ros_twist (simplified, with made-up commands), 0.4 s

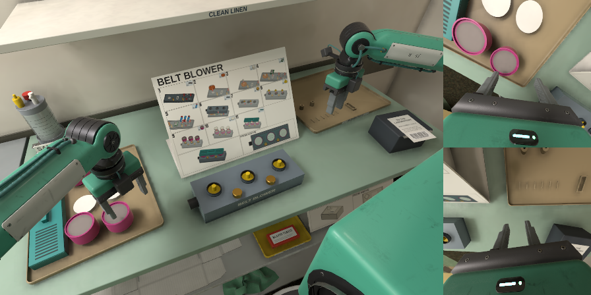R 487 -337 121, -1 0 -100, 5 -100 0, 34. L 526 322 89, 0 -1 -100, 30 -96 1, 80. Base. Camera 95 294 610, 62 -35 -70, -52 -85 -4

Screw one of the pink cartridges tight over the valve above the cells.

right_twist: {linear: {x: 0.000, y: 0.000, z: 0.000}, angular: {x: 0.00, y: 0.00, z: 0.00}}
right_gripper: {position: 0.034}
left_twist: {linear: {x: 0.022, y: 0.079, z: -0.006}, angular: {x: 0.00, y: -0.01, z: 0.11}}
left_gripper: {position: 0.080}
cmd_vel: {linear: {x: 0.000, y: 0.000}, angular: {z: 0.000}}
